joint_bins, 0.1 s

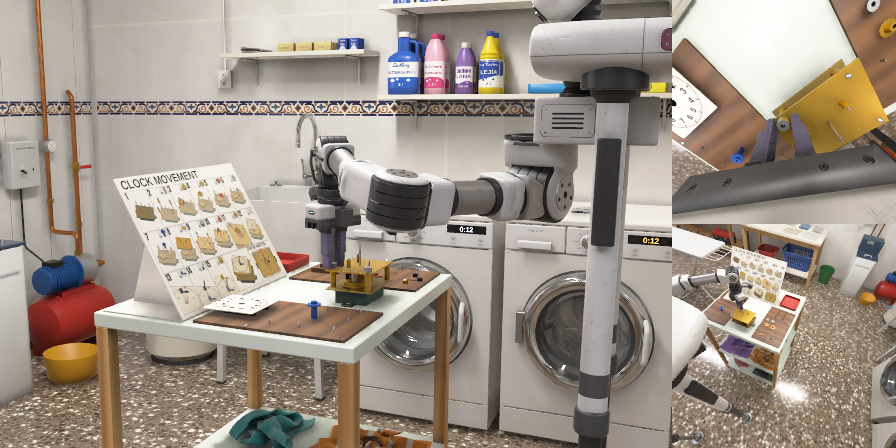R joints -67 91 80 123 83 98 151, 639 38 80, 0 0 -100, -46 -89 0, 21. Torso joints 622. Base. Camera 53 1456 403, 37 -91 -16, -93 -38 0

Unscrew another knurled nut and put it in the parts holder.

128 128 128 128 128 128 133 0 128 128 128 128
